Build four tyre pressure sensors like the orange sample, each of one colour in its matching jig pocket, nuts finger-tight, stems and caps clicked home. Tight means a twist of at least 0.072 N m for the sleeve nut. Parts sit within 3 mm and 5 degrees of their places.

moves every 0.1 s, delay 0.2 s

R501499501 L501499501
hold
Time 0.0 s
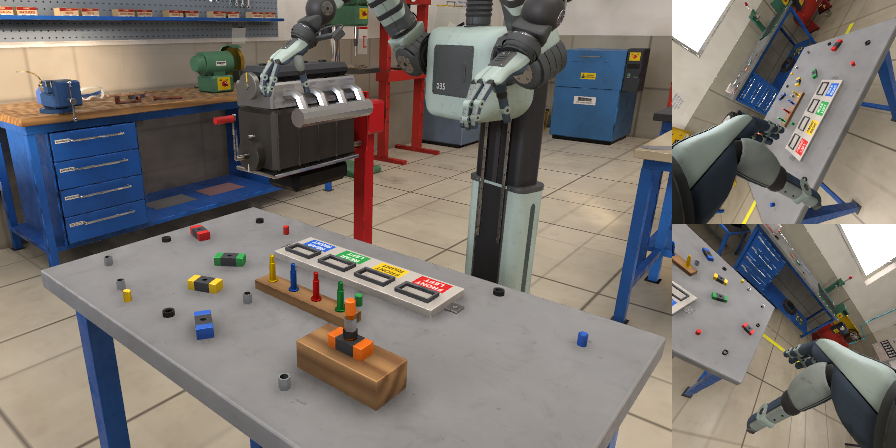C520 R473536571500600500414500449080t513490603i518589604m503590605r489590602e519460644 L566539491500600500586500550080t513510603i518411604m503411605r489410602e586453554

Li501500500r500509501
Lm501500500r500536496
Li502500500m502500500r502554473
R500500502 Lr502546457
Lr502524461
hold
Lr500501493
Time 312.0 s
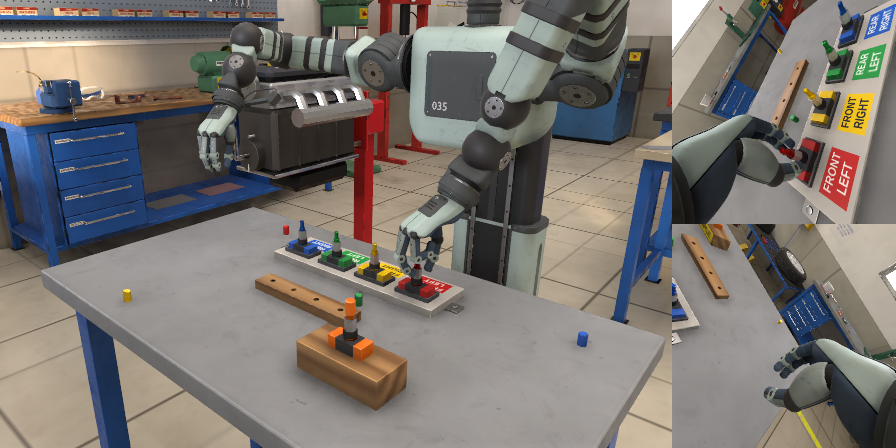C520 R444566518501600501454501411022t512522604i520556605m505557605r492534555e469514605 L533588445501600501592499539019t513476604i520445606m506445606r492466555e581475438

L501499501499464501500e464508527
L501500500499463500500e467512524
L501500500499459500500e470512524
L501500500499462500500
L501499501499477500500
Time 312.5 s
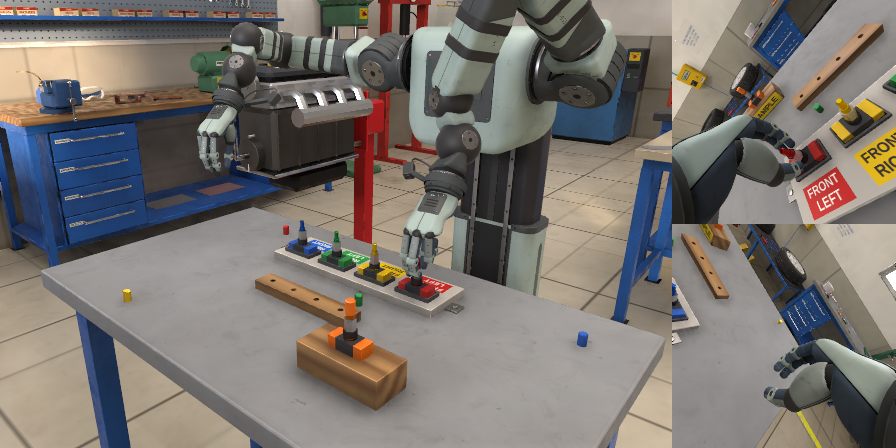C520 R444566518501600501454501411022t512522604i520556605m505557605r492534555e469513605 L533588446500600501551499586019t513476604i520445606m506445606r492466555e562476452

hold
hold
L502500499
hold
Li500502500m500502500
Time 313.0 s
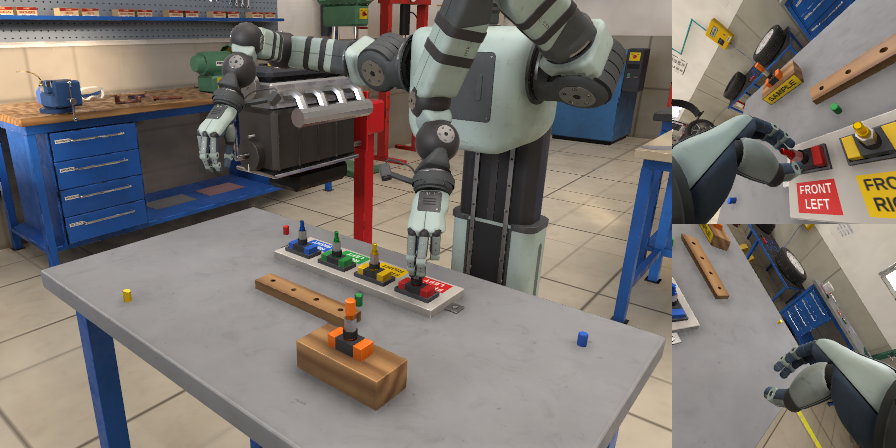C520 R444566518501600501454501411022t512522604i520556605m505557605r492534555e469513605 L533588446500600501525499597019t513476604i520445606m506445606r492466555e555478459

L500500501500499501500t500496500i500505500m500505500
Li500506500m500506500
Lt500496500
Lt500499500i500502499m500502499
L501499500t500497499i499502499m500502499r500500499
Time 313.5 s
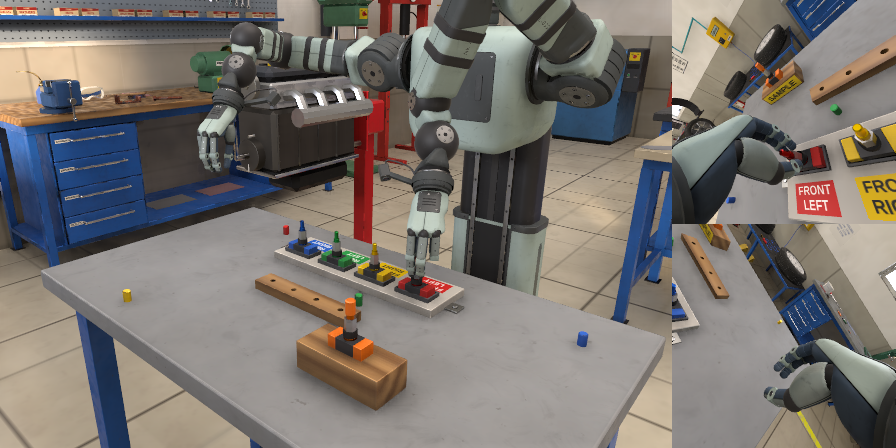C520 R444566518501600500454501411022t512522604i520556605m505557605r492534555e469513605 L532588446500600501524500597011t513473604i520449606m506449606r492466555e555478459

Lt500495498i499503499m500503498r500500497
L501501500500505500500
L501502500500513500500t500494498i500504499m499504498
L502502499500525500500t500493498r500500498
L502501499501535500500r500500498e523493476
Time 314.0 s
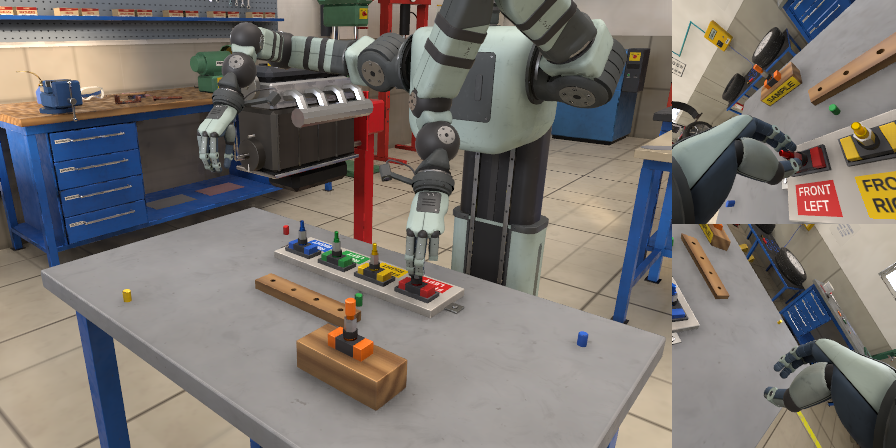C520 R444566518501600500454501411022t512522604i520556605m505557605r492534555e469513605 L532588446500600501529500596008t513472604i519451605m506451605r492466553e555478459

L502501499501539500500r500500498e528489477
L502500499501538501500t500493498i499503499m500504499r500500498e530490479
L502500499500535501500t500491498r500500498e532494475
L501500499500535501500i499504499r500499498
L501500499500536501500r500499498
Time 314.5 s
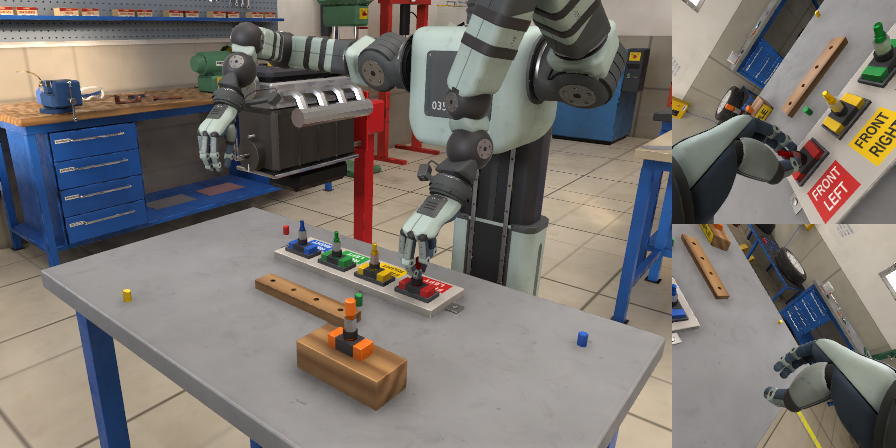C520 R444566518501600500454501411022t512522604i520556605m505557605r492534555e469513605 L532589446500600501578499562006t514471604i520452605m505452604r492466550e566474449

L501500499501537501500t498491497
L501501499501541500500
L500501499500546500500t498492497r500499499
L500501499500551501500
L501501499501553501500
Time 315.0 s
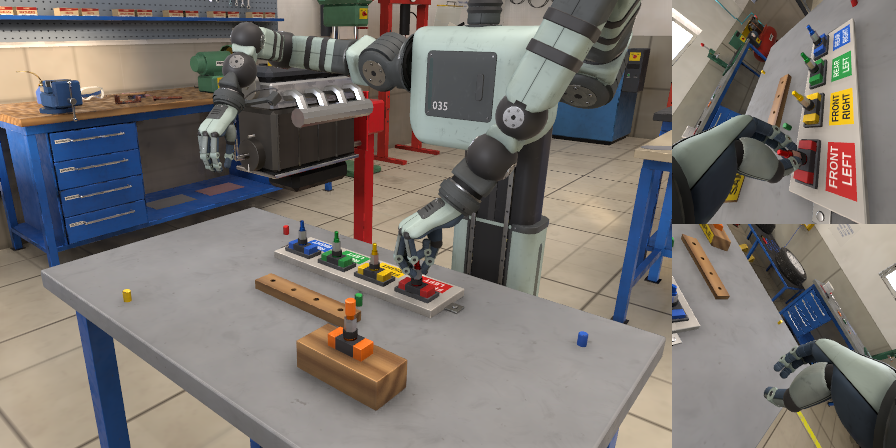C520 R444566518501600501454501411022t512522604i520556605m505557605r492534555e469513605 L532588445500600501600500500006t514470604i520452605m505451605r492465548e586477433

L501501499501553500500
L501501500500553500500
L501501500500553500500
L501501500500553500500
L501501501500553499500
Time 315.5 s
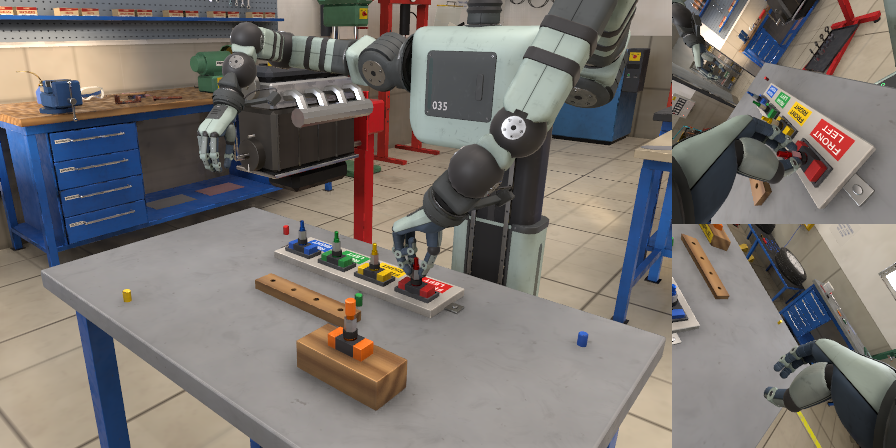C520 R444566518501600501454501411022t512522604i520556605m505557605r492534555e469513605 L532588445499600501560501420006t514470604i520452605m505451605r492464547e584482431

L501502501499553499500
L500501501499551499500
L500501501500547500500
L501501501500537500500
L501501500500520499500
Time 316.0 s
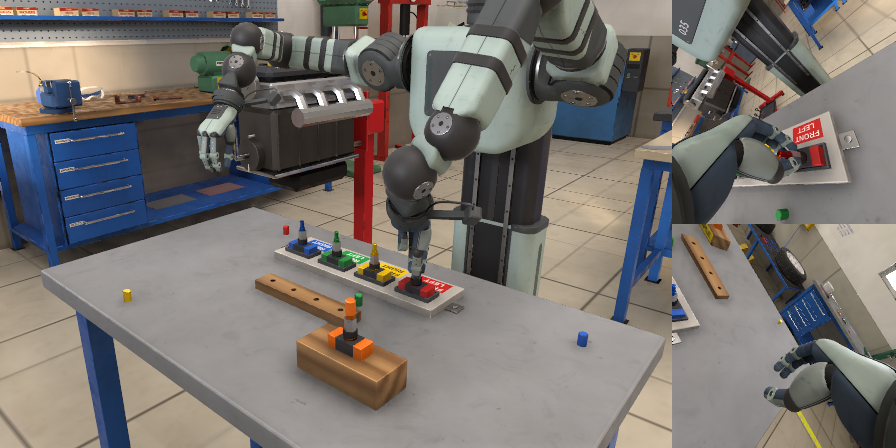C520 R444566518501600500454501411022t512522604i520556605m505557605r492534555e469514605 L531589445499600501473500404006t514470604i520452605m505451605r492464547e564487441

Lt497492497i499504498r500499499
hold
hold
Lt499496499i499502499m500503499
Lt501500500i500500501m500501500r500501501
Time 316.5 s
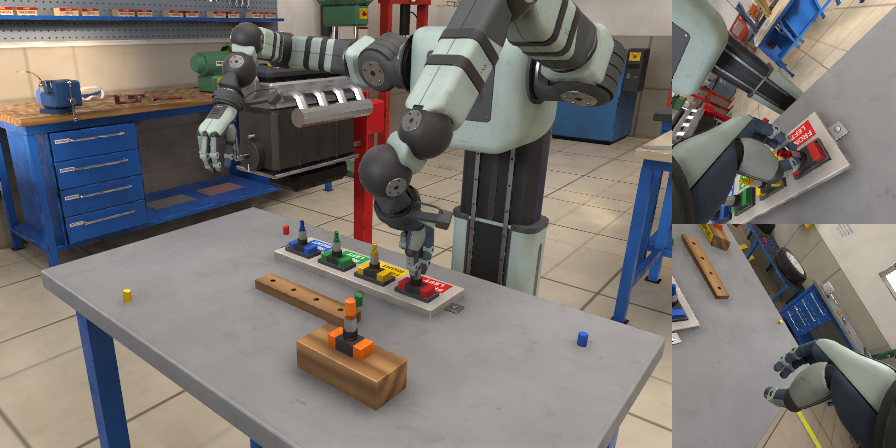C520 R444566518501600500454501411022t512522604i520556605m505557605r492534555e469513605 L532589445499600502450501414006t512470603i520452605m505451605r492464546e557489447

L501500501t501501500m500500499
Li500499500m500499500
Lt500501500
L501500500t500501500i500499499m500499500
Lt500504500i500496500m500496500
Lt500503500
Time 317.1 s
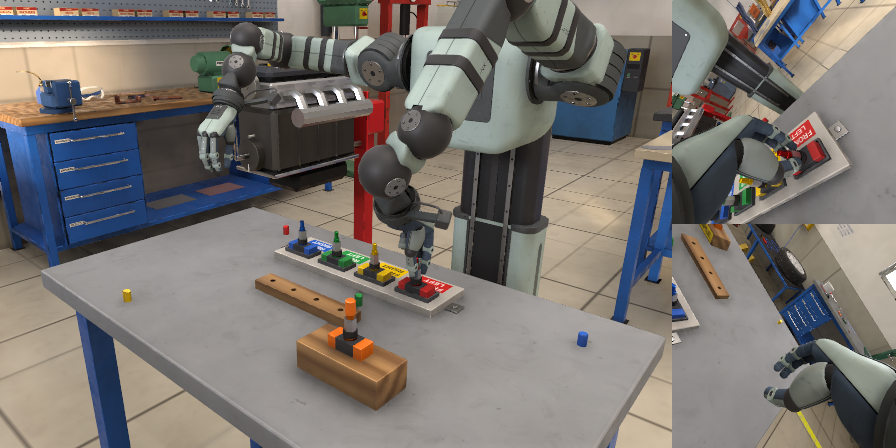C520 R444566518501600501454501411022t512522604i520556605m505557605r492534555e469514605 L531589445500600501450501414009t513472604i520450605m505450605r492465547e557488447

Lt500502500
Lt500499500m500499500
Lt500499500i500501500
L502498500m500501500
hold
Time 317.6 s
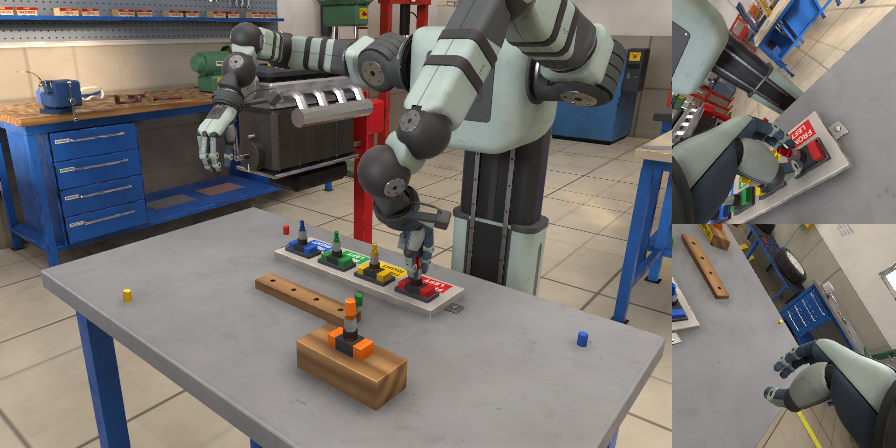C520 R444566518501600500454501411022t512522604i520556605m505557605r492534555e469514605 L531589445500600501450501414015t513474604i520446605m505446605r492465547e556489447

L501497500
L501497500500491500500
L501498500500474501500
L503499499500458500500
L503499499500449500500
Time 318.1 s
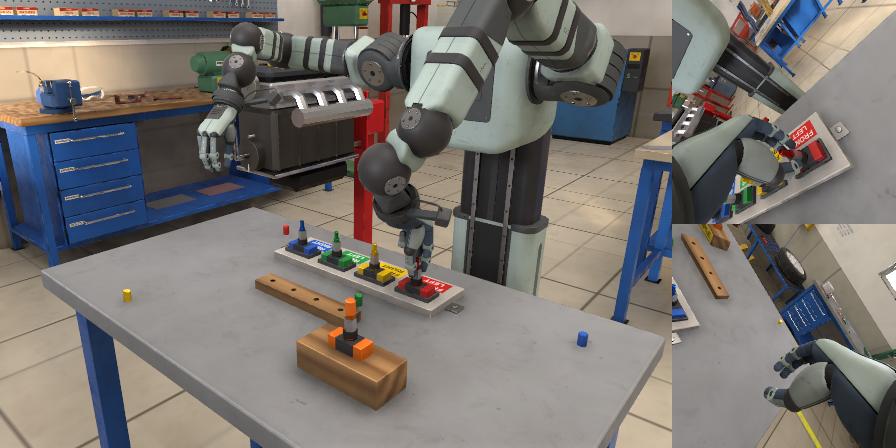C520 R444566518501600500454501411022t512522604i520556605m505557605r492534555e469514605 L531588445500600501458501409014t513474604i520447605m505447605r492465547e560487444

L503500500500444500500
L502499501500442500500e545491477
L502499501500442500500
L502499500500443500500
L502499500500442500500
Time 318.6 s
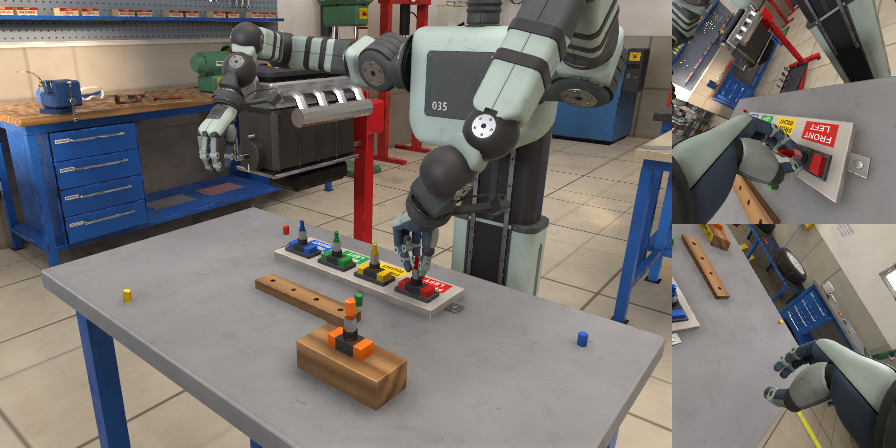C520 R444566518501600501454501411022t512522604i520556605m505557605r492534555e469514605 L532588445500600501549501413014t513474604i520447605m505447605r492465547e582482432

L501499500500442500500m500499500
L501500501500445500500t500501500i500498500r500501504
L501500501500450500500t499502501m500498500
L501500500499454500500m501499500r500501505e479492514
L501499500499459500500r500501505
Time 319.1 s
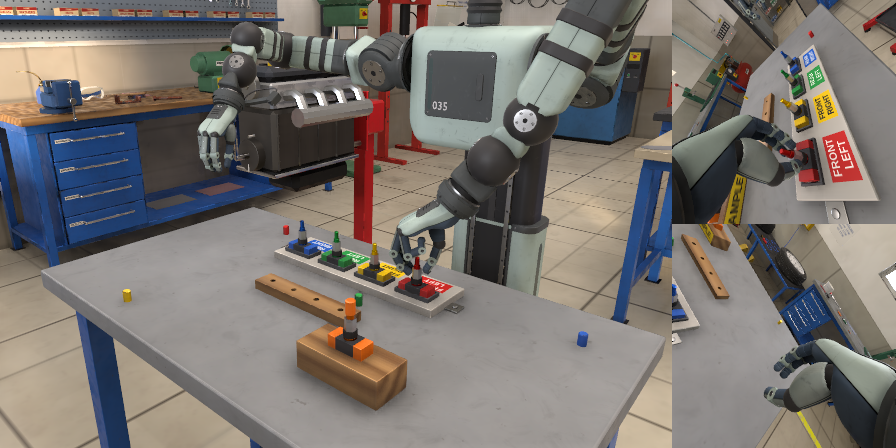C520 R444566518501600501454501411022t512522604i520556605m505557605r492534555e469514605 L532588445500600502599500486014t513474604i520447605m505446605r492465548e589478431

L501499501499462500500t500501500
L501499501500465500500
L500500501500465500500r500500501e456498538
L501500500500464500500e464508527
L501500500499462500500e470514518
